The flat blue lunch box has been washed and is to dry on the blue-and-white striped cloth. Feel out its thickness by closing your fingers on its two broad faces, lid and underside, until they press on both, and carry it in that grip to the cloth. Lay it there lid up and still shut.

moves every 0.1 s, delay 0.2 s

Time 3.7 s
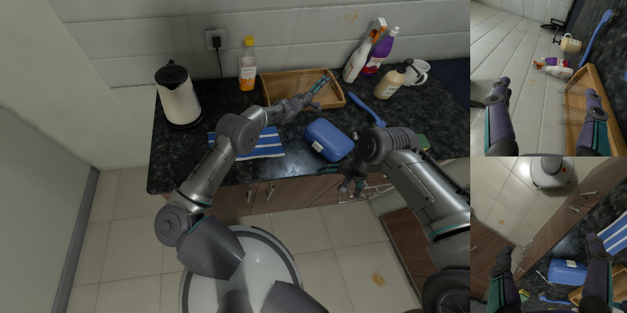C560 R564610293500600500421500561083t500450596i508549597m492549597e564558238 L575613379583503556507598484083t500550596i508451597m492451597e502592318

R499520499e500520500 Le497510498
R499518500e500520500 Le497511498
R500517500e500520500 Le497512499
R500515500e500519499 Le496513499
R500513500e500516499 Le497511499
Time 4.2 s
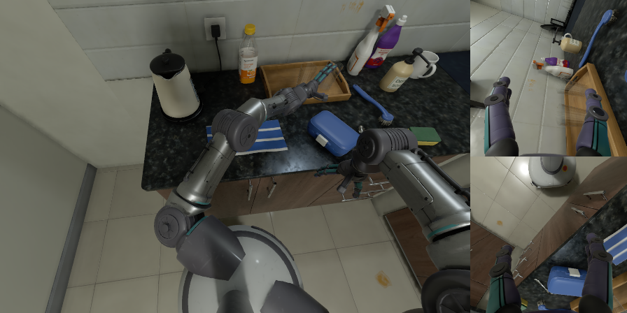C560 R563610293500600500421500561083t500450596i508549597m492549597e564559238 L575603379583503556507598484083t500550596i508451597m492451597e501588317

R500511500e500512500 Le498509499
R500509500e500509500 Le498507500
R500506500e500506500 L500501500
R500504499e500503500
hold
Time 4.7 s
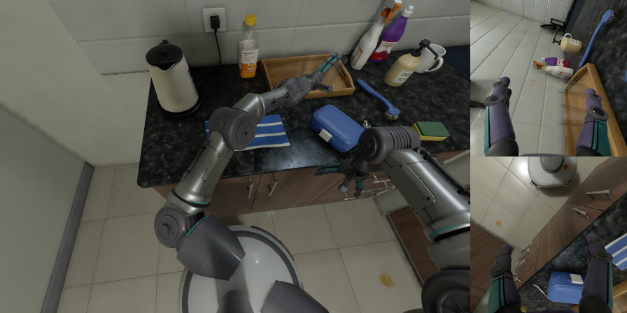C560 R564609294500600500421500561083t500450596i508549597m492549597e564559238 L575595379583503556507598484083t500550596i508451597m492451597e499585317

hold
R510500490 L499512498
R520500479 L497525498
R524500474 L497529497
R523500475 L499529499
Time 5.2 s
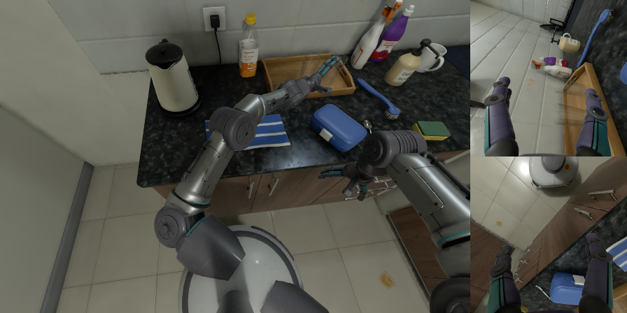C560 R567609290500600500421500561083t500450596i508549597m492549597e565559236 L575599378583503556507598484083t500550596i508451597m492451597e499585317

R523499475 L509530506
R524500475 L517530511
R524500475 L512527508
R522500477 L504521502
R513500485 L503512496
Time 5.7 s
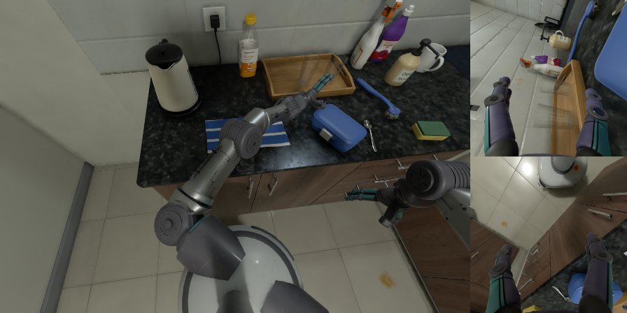C560 R580609276500600500421500561083t500450596i508549597m492549597e572558223 L578615381583503556507598484083t500550596i508451597m492451597e504597318

L505504492
L509500487
L513499481
L515499478
L515500478
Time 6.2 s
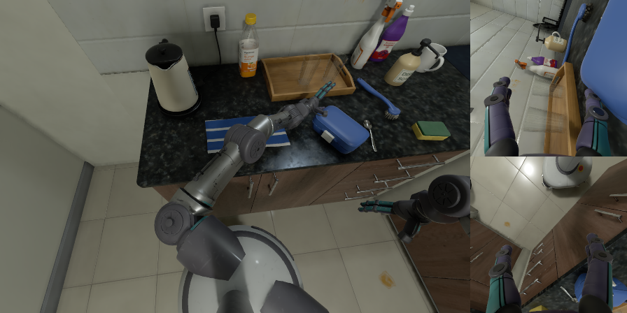C560 R585609271500600500421500561083t500450596i508549597m492549597e575559217 L582619377583503556507598484083t500550596i508451597m492451597e507601317

L515500478
L514500480
L510500484
L507500489
hold
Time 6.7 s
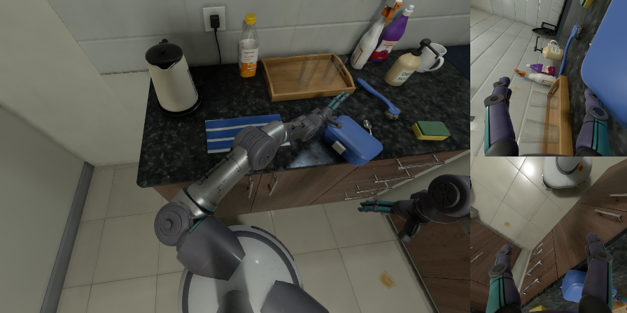C560 R585609271500600500421500561083t500450596i508549597m492549597e575559217 L589619366583503556507598484083t500550596i508451597m492451597e512597311

hold
hold
L499483501t500501500
L498470498
L497477478501500501500
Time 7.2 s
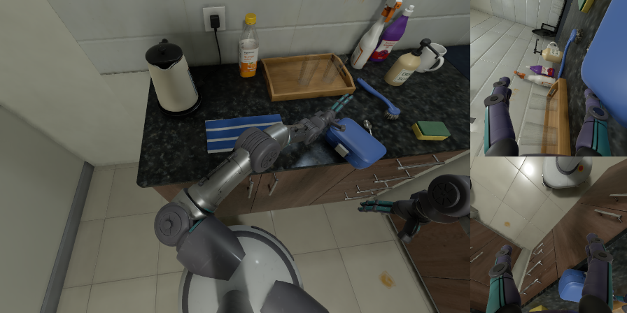C560 R585609271500600500421500561083t500450596i508549597m492549597e575559217 L591619363583504556507598484083t500550596i508451597m492451597e514596310

L495490458502499501500
L494497449503498502500t500499500e499466473
L493499448504498502500e495474480
L494501450504498502500e495481485
L496505453503498502500e498489490
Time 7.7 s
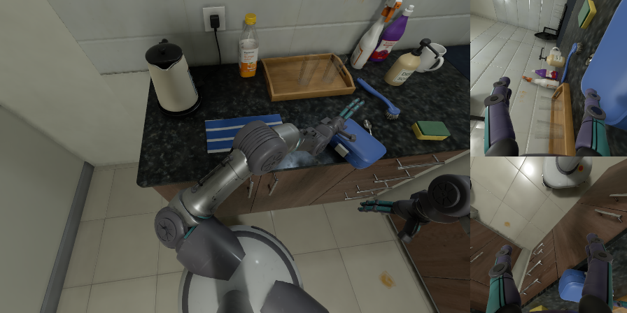C560 R585609272500600500421500561083t500450596i508549597m492549597e575559217 L589610346582503558505599487083t500550596i508451597m492451597e513580300

L498512458503498501500e503499495
L500520463503498501500e508509499
L503529469503499502500e512521505
L506536474504499502500e515532510
L507542479504498502500e517542511
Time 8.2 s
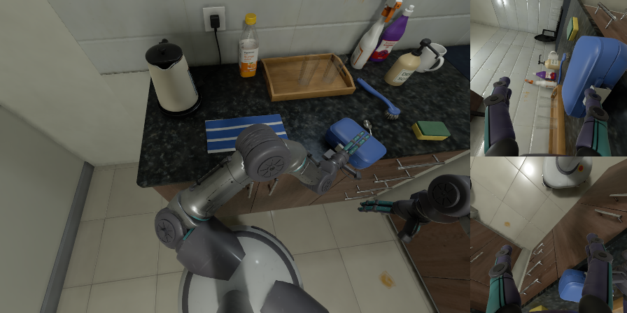C560 R585609271500600500421500561083t500450596i508549597m492549597e575559217 L587617322579502561503600494083t500550596i508451597m492451597e513576296

L508544483503498501500e515546509
L506531489502499501500e510535505
L502515495e504518503
L500505499501500500500e501507502
L500501500
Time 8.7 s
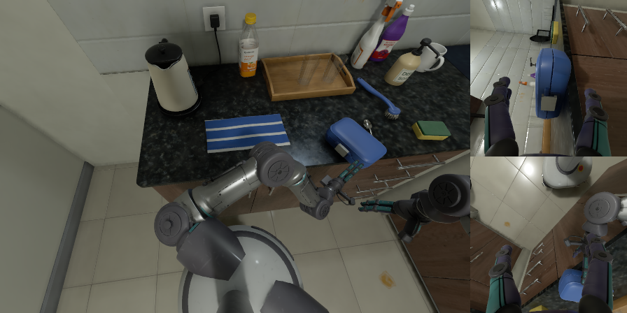C560 R584609271500600500421500561083t500450596i508549597m492549597e574559217 L591636313577501563500600499083t500550596i508451597m492451597e521596300

hold
hold
L516501512e499514505
L531502524e500530507
L530502525e502531502
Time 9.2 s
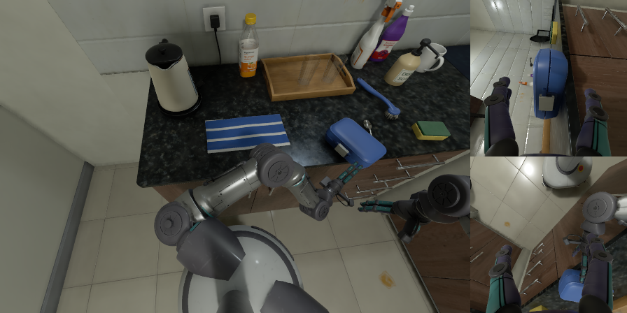C560 R585609271500600500421500561083t500450596i508549597m492549597e575559217 L592637314578500563500600500083t500550596i508451597m492451597e521598300

L522500519e503523498
L515499512e502516495
L509500508
L504500504
hold
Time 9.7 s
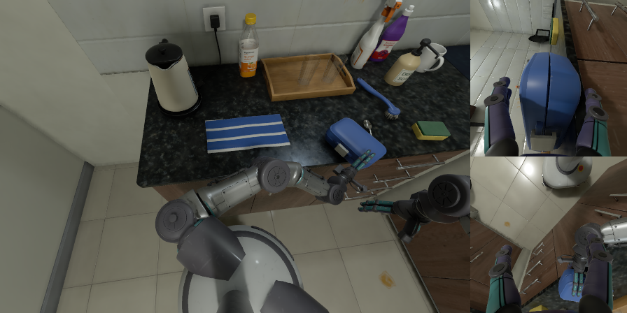C560 R584609271500600500421500561083t500450596i508549597m492549597e575559217 L605638324577500563500600500083t500550596i508451597m492451597e522612301

hold
Lt500498500i500502500m500502500
Lt500495500i500505500m500505500
Li500505500m500505500
Lt500496500i500504500m500504500
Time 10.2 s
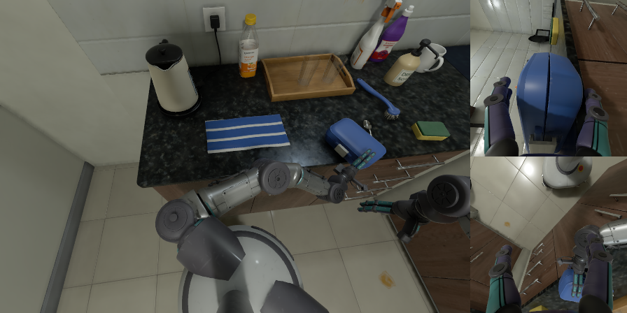C560 R584610271500600500421500561083t500450596i508549597m492549597e575559217 L605638325577500563500600500083t500548596i508452597m492452597e523613300

Lt500496500i500504500m500504500
Li500504500m500504500
Lt500497500i500504500m500504500
Lt500497500i500504500m500504500
Li500504500m500504500
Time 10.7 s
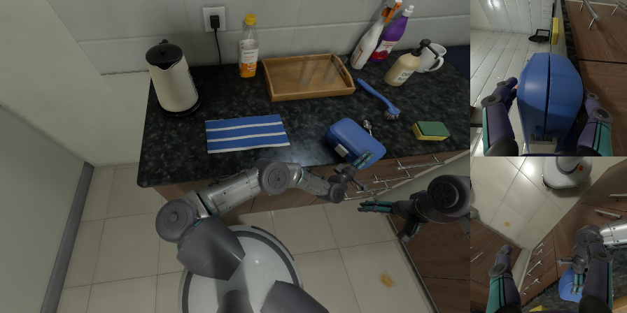C560 R585610271500600500421500561083t500450596i508549597m492549597e575559217 L605638325577500563500600500071t500542596i508460597m492460597e523613300

Lt500497500i500504500m500504500
Li500504500m500504500
Lt500497500i500504500m500504500
Lt500497500i500499500m500499500
Lt500497500i500503500m500503500
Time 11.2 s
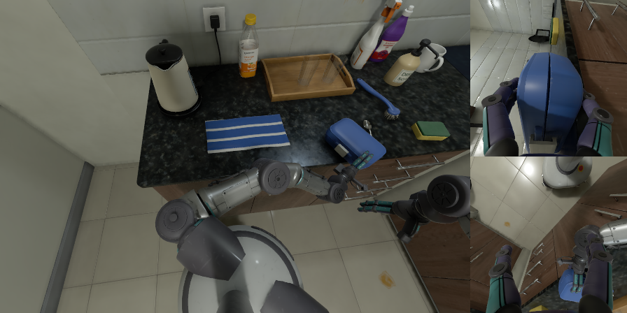C560 R585610271500600500421500561083t500450596i508549597m492549597e575559217 L605638325577500563500600500063t500538596i508464597m492464597e523613300

Lt500487500i500511500m500511500
Lt500478498i500519499m500519499
L500499500t500476498i500520499m500520499
L500494499t500475497i500521498m500521498
L499487500
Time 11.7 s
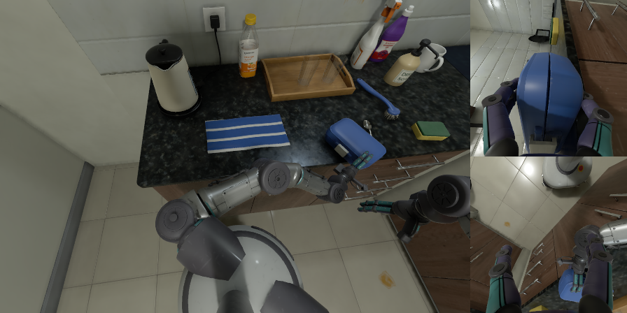C560 R584610271500600500421500561083t500450596i508549597m492549597e575559217 L605638325577500563500600500059t500536596i508465597m492465597e523613300

L496475502498500502500t500474496
L494467503497500504500m500519498
L495477501498500503500
L498491500
hold
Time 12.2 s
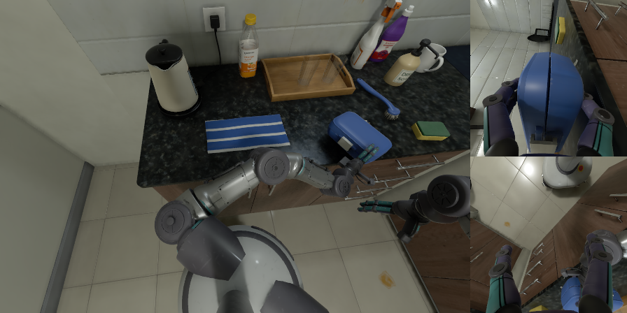C560 R584610271500600500421500561083t500450596i508549597m492549597e575559217 L604629325577504563497600497059t500536596i508466597m492466597e520604303

hold
L481499506500492500500
L463499512499484499500
L457499515499481499500
L457499516499481499500
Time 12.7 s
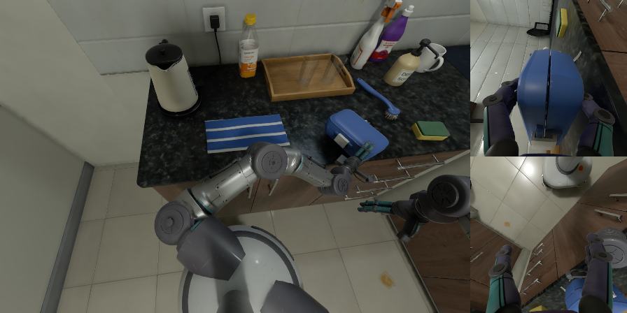C560 R584610271500600500421500561083t500450596i508549597m492549597e574559217 L598626327572506569496600495059t500536596i508466597m492466597e518600305

L457498516499481499500
L456498515499481499500
L457499515499481499500e486497512
L457499516499480499500
L457499516499480499500
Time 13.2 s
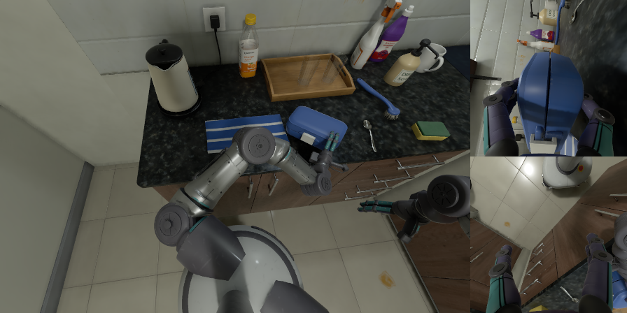C560 R585610271500600500421500561083t500450596i508549597m492549597e575559217 L574626336544507590501600492059t500536596i508466597m492466597e511594312

L457498515499481499500
L457499515499481499500
L457499516499481499500e486491506
L458498516499481500500e489484500
L458498515498481500500e491481497
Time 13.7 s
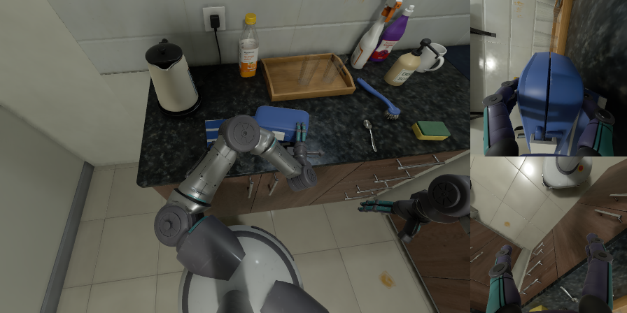C560 R585609271500600500421500561083t500450596i508549597m492549597e575559217 L550626345509509599507599490059t500536596i508466597m492466597e503592318

L457499516498481499500e491481496
L460500515499482499500e493484495
L476507509500488499500e502492494
L492513503500496500500e510500494
L499512500e509502496
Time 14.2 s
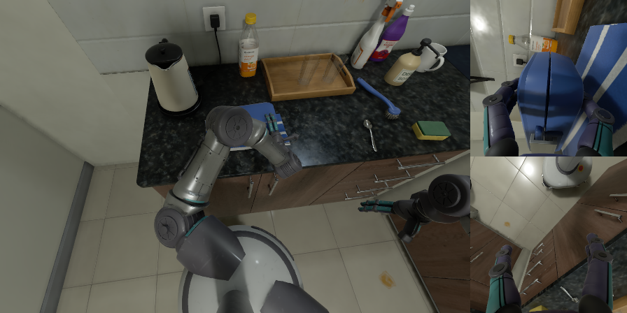C560 R585609271500600500421500561083t500450596i508549597m492549597e575559217 L527625353476512596512599490059t500536596i508466597m492466597e497583317

L500508500e507502497
Le504501498
hold
hold
hold
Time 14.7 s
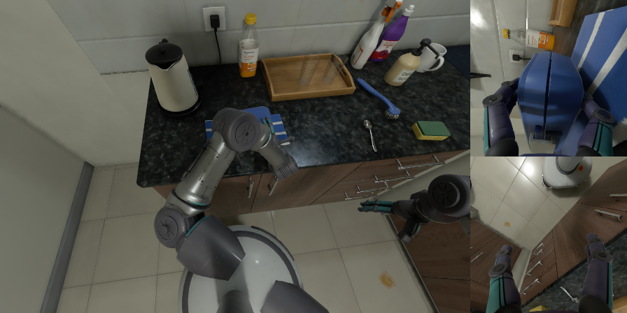C560 R584609271500600500421500561083t500450596i508549597m492549597e575559217 L527630353475512596512599490059t500536596i508466597m492466597e501583315

Lt500485500i500511500m500511500
Lt500499500i500501500m500501500
Lt500501500i500499500m500499500
hold
Lt500500501i500499500m500499500
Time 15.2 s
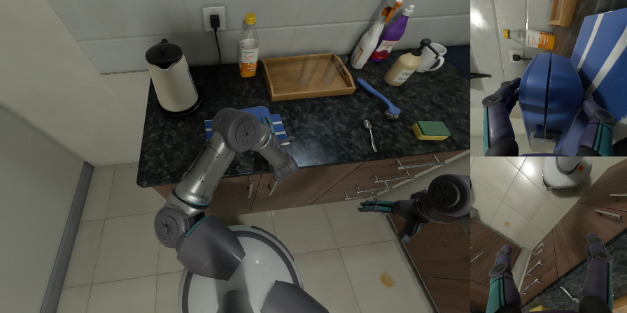C560 R585609271500600500421500561083t500450596i508549597m492549597e575559217 L527630353475512596511599491061t500538596i508465597m492465597e501583315

Lt500501500i500499500m500499500
Lt500503500i500496500m500495500
Lt500506500i500492500m500492500
Lt500509499i500489500m500490500
Lt500510499i500490500m500490500
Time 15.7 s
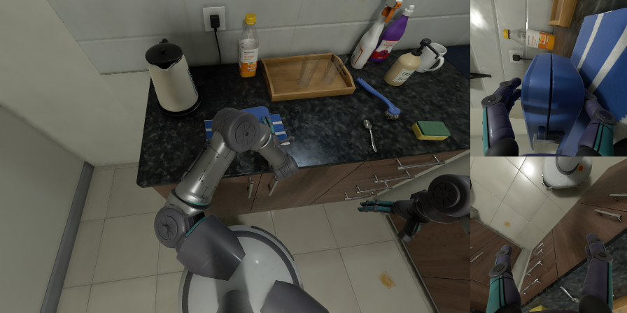C560 R585609271500600500421500561083t500450596i508549597m492549597e575559217 L527630353475512596511599491067t500541596i508463597m492463597e501583315

hold
Lt500501501
Lt500496502
Lt500495502
L500500498498500499500t500495502
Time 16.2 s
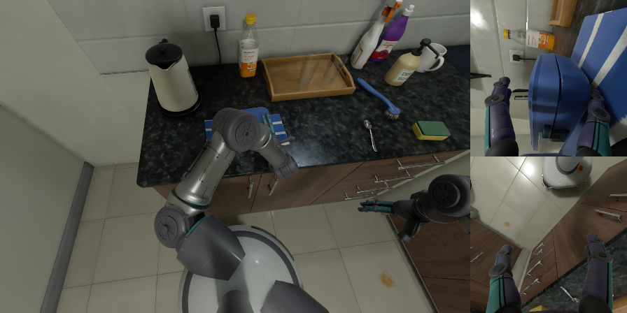C560 R585609271500600500421500561083t500450596i508549597m492549597e575559217 L527630353475512596511599491083t500553595i508451597m492450597e501583315

L501500494495500499500
L502499492493500498500
L502499492493500498500
L502500491493500498500
L502500491493500498500
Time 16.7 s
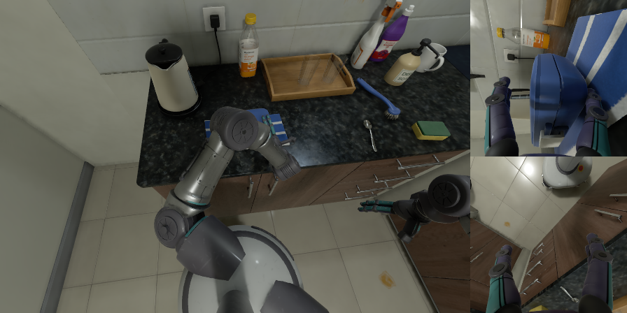C560 R585609271500600500421500561083t500450596i508549597m492549597e575559217 L527630351475520595514598483083t500549596i508451597m492450597e500582315

L503492488494500499500t500500501
L505476481t500501500e498481487
L507464476t500501499e500471476
L507460474t500501499e500468469
L505468478e498476474
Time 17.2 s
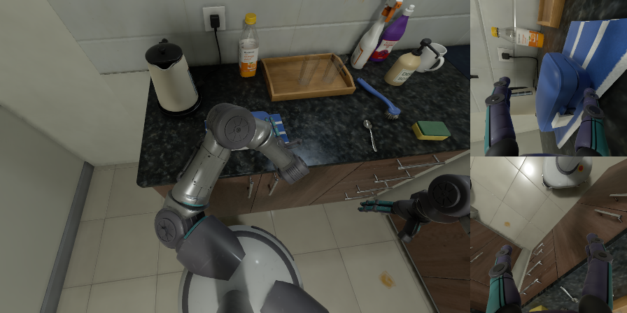C560 R585609271500600500421500561083t500450596i508549597m492549597e575559217 L529624343476529593515595474083t500549597i508451597m492450597e498577312

L502484489e498489487
hold
hold
hold
hold
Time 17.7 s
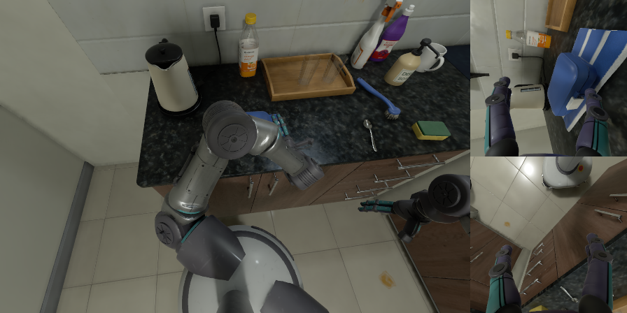C560 R585609271500600500421500561083t500450596i508549597m492549597e575559217 L531613336476529593515595474083t500550596i508451597m492450597e498567302

hold
hold
hold
hold
hold
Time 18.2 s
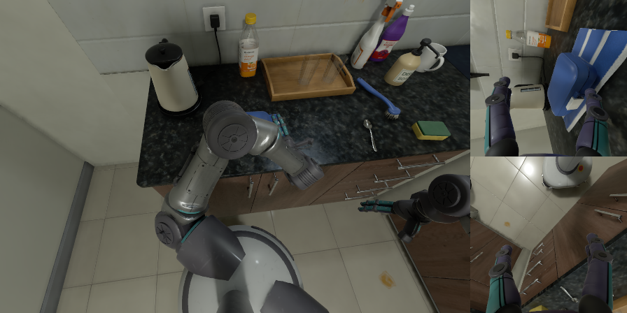C560 R585609271500600500421500561083t500450596i508549597m492549597e575559217 L531613336476529593515595474083t500550596i508451597m492450597e498567302

hold
hold
hold
hold
hold
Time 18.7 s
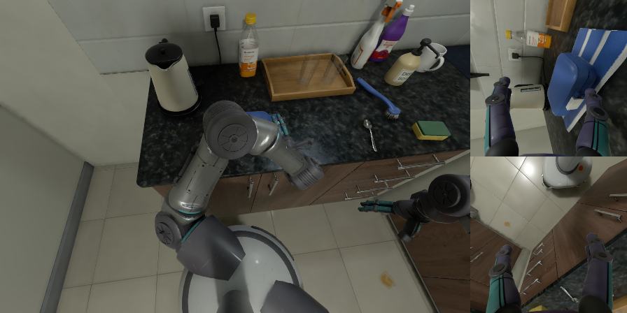C560 R585609271500600500421500561083t500450596i508549597m492549597e575559217 L531613336476529593515595474083t500550596i508451597m492450597e498567302

hold
hold
hold
hold
hold
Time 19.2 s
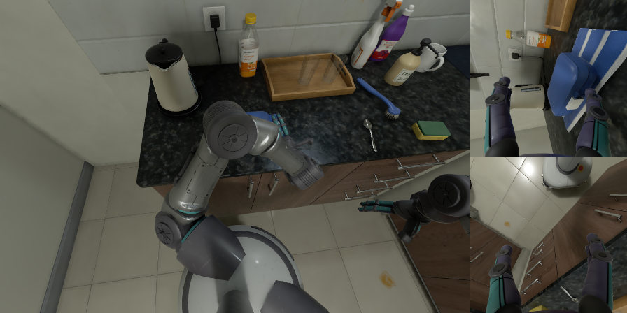C560 R585609271500600500421500561083t500450596i508549597m492549597e575559217 L531613336476529593515595474083t500550596i508451597m492450597e498567302

done
